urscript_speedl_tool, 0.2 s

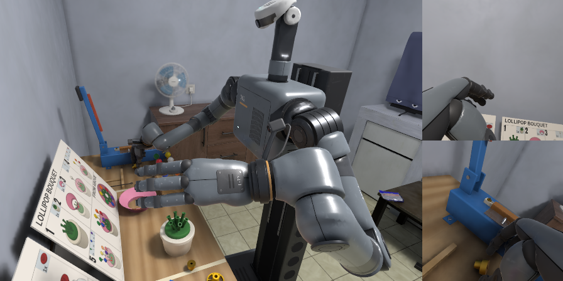R -325 603 1007, -14 99 -8, -54 -1 84, 18, tips 17 22 123, 26 70 125, 6 44 75, -13 40 67. L -52 241 352, -65 52 55, 75 33 57, 96, tips 17 13 122, 29 -106 123, 6 -107 125, -18 -107 121. Base. Camera 1415, 2 42 91, 100 -5 0

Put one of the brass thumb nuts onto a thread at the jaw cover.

speedl(in_tool([-0.001, -0.001, 0.021, 0.00, 0.00, 0.00]), a=5) # right
rq_move(206) # right
set_thumb([0.000, 0.000, 0.000]) # right
set_index([0.000, 0.000, 0.000]) # right
set_middle([0.000, 0.000, 0.000]) # right
set_ring([0.000, 0.000, 0.000]) # right
speedl(in_tool([0.000, 0.000, 0.000, 0.00, 0.00, 0.00]), a=5) # left
rq_move(0) # left
set_thumb([0.000, 0.000, 0.000]) # left
set_index([0.000, 0.000, 0.000]) # left
set_middle([0.000, 0.000, 0.000]) # left
set_ring([0.000, 0.000, 0.000]) # left
set_base([0.000, 0.000, 0.00])
